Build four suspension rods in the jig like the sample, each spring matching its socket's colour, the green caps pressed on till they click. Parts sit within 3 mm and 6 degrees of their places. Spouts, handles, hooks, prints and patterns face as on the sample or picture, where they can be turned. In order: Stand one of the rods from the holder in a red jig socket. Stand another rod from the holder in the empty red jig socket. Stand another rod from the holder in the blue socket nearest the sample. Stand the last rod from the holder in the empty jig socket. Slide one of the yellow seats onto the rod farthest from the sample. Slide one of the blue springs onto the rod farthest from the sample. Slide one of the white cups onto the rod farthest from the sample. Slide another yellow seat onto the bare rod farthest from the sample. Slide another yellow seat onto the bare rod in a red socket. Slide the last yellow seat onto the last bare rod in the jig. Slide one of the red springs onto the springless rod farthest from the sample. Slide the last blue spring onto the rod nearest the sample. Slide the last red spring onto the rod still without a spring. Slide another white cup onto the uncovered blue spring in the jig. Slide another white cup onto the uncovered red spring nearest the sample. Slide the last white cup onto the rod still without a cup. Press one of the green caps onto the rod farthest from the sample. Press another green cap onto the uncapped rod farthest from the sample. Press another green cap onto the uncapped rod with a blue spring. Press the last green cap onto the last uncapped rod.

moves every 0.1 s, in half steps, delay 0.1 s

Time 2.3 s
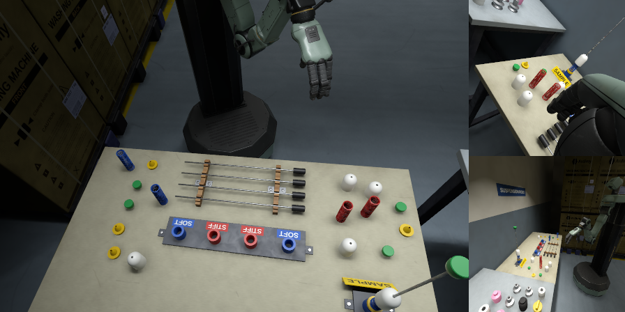C556 R548656423500600500531500405115t519487648i527625649m505626650r484626645e502668489

hold
Rm500498500
Ri497500500m500477498r500488501
Ri495500500m501448482r500451492
Ri493500499m502436455r502430465
Rm502455450r503442438
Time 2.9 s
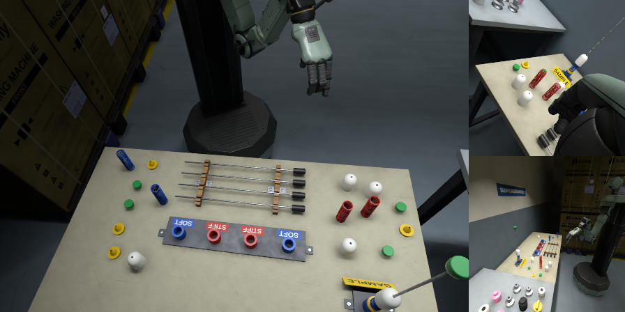C556 R548656423500600500531500405091t519487648i522623649m506571629r483574635e502668489

Rm502481466r503474446
Rm501496487
Rm500499493r500500491
Ri500501500m500500494r500500498
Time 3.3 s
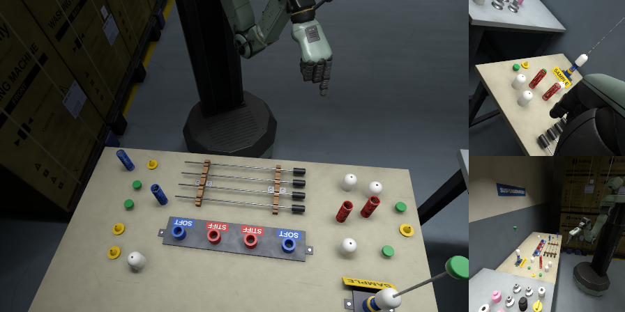C556 R548656423500600500531500405081t520487647i520621650m508553595r486548581e502668489

R486506502t500503501i500497500
R465514508500504500500t500507501i500493500
R439522514500506498500t500510501i500491500
R418530517498506498500t500511500i500491500
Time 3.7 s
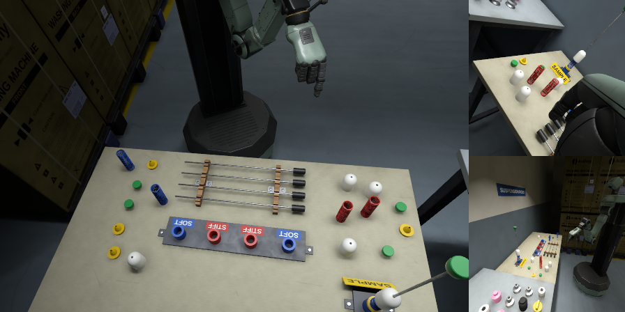C556 R540659424501600500529500404070t520494649i520613650m508553590r486548580e496671492

R408534518498508498500t500510500i500490500
R406536521500510498500t500510500i500490498
R406538521500510498500t500510500i500489492
R408536518500510498500t500510495i501490486
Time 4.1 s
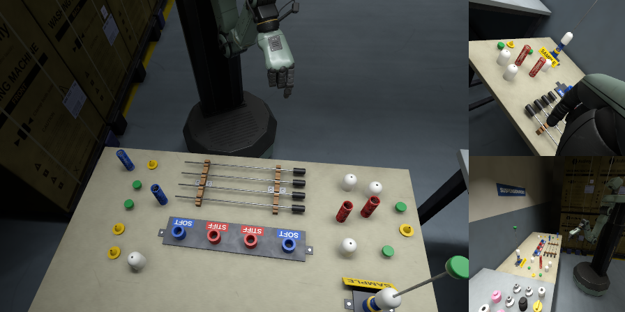C556 R519667428503600498522498403050t520507649i520599647m508553590r486548580e482677505

R408536518500510498500t501511488i502491484
R406536521498510498500t501509484i502492489
R406536521498510498500t501507486i501491495
R406536521500510500500t501507491i501490499
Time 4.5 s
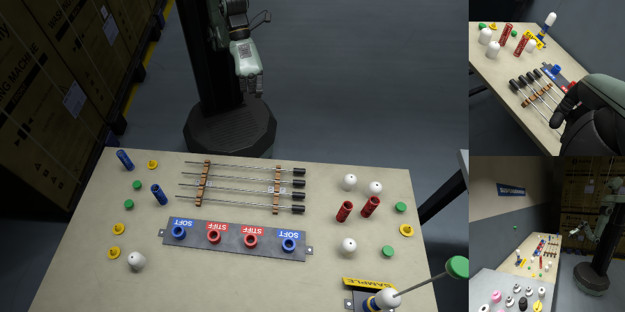C556 R498675433505600497515496401030t521520633i522587631m508553590r486548580e472680522

R408538520500512500500t501509496i501490500
R408538518500514498500t500510499i501490500
R408536518498514498500i501494500
R410536520498516498500t501505500i501495500
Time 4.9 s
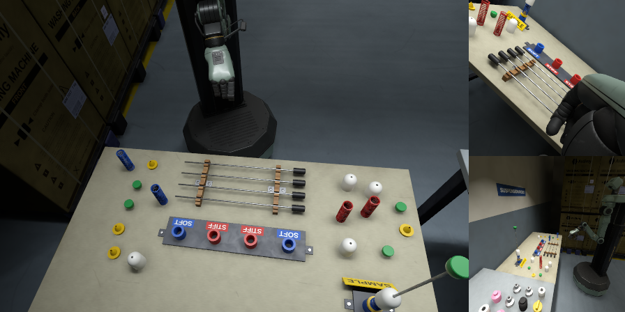C556 R478683437507600496505496400013t522531629i524575631m508552590r486548580e471680537

R410536520498518498500t500506499
R408536520500520500500t500506499i500499499
R408538520500522500500t500502498i500495497m500500499r500500499
R408538518498524500500t500498500i499500500m501500500r501500500
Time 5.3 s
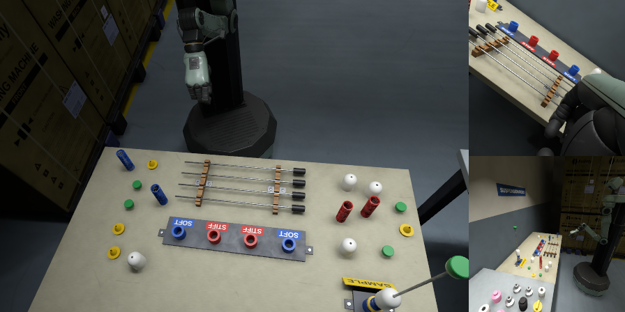C556 R457691442509599494490495401005t522538628i524572630m508552589r486548580e478678545

R406538521498526500500t500501501i500501501m500500501
R406536521498528502500t500503501m500500501
R408536520498530502500t500504500r499500500
R410538520498530502500t501505497i501495497m500500498r499500498
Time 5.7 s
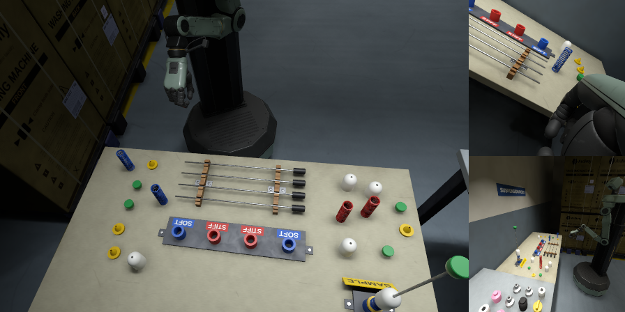C556 R439698446508599490472493404005t522539629i524572631m508552590r487548580e483678546

R424532516498526502500t500501500i499500500m500500499r499500500
R443524511500520502500i500501501
R464514506500514502500m500500501r500500501
Ri500501500
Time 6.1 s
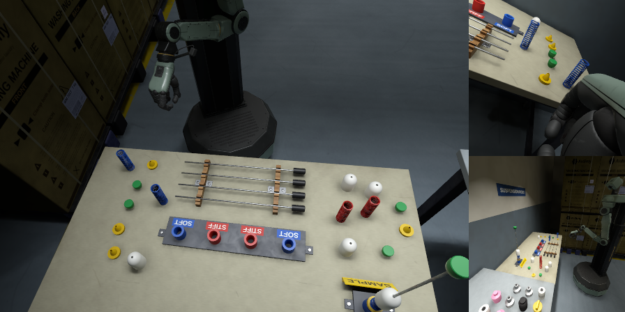C556 R423705449507599488455492411003t522540629i524572631m508552589r486548580e486678543

R498500500
hold
hold
B500500503
B500500510
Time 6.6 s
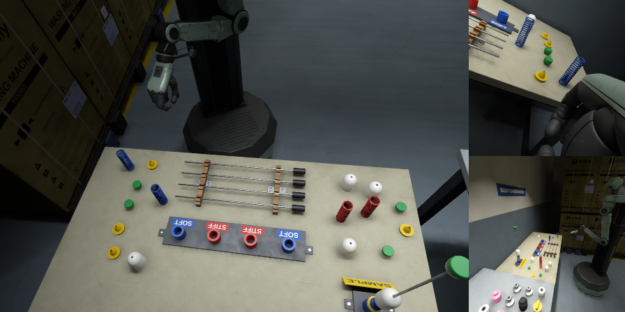C556 R423705449506599488454492411003t522540629i524572630m508552590r486548580e487678543

B500500521
R502500500 B500500532
B500500542
B500500550
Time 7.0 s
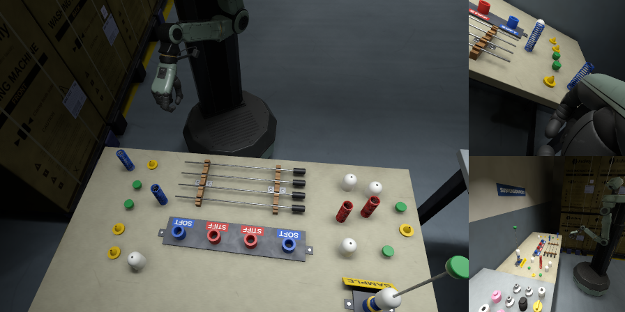C556 R429705447507599488460492409003t522540629i524572630m508552590r486548580e487678544

B500500555
B500500558
R502500500 B500500560
B500500560
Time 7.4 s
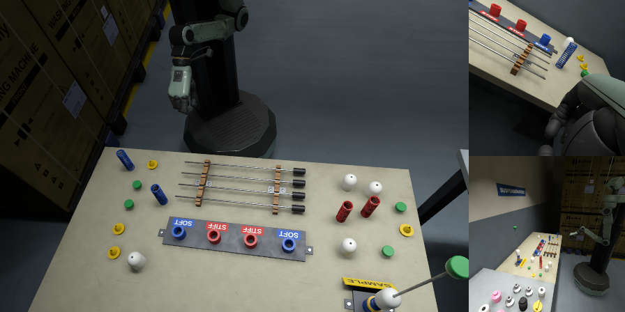C556 R448705442509599490478492403003t522540629i524572630m508552590r486548580e486678549

B500500557
B500500553
B500500546
R498500500 B500500538
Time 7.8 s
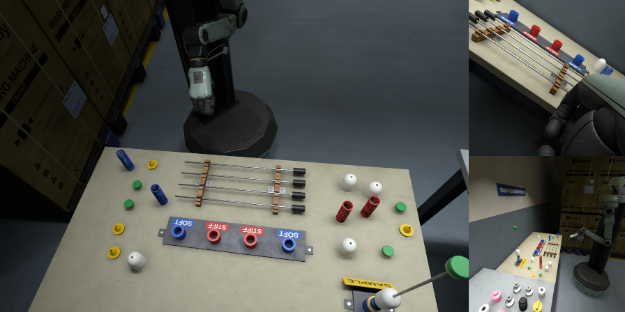C556 R467705441510599491495492400003t522540629i524572630m508552590r486548580e486678553

B500500528
B500500518
R498500498
B505500499
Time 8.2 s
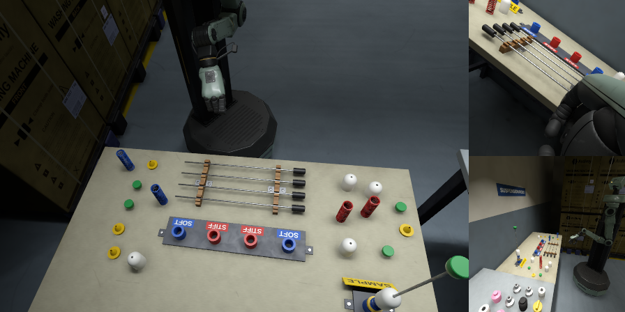C556 R475705441511599492502492400003t522540629i524572630m508552590r486548580e485678554

R500500500 B514500495
B523500492
B532500490
B540500488
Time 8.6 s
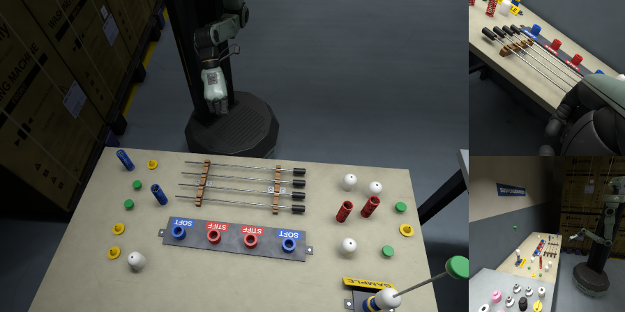C556 R478705436511599492501492400003t522540629i524572630m508552590r486548580e492678547

B546499486
B551499484
B555499485
B558499484
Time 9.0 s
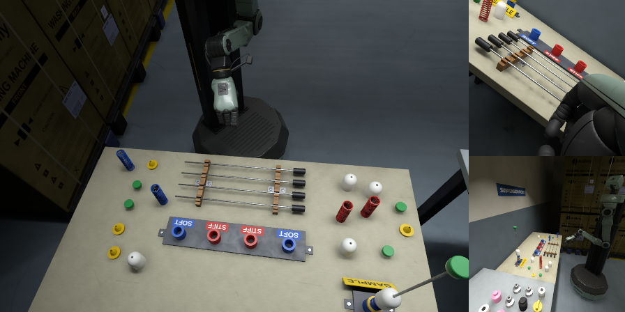C556 R487705423510599491497492400003t522540629i524572630m508552590r486548580e504678535

B559499483
B558499484
B556499484
B552499485
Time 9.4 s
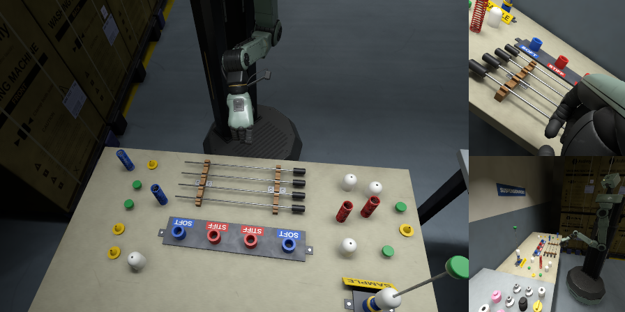C556 R500705401510599491491492401003t522540629i524572630m508552590r486548580e526678509

B547499487
B540499489
B532500491
B524500494
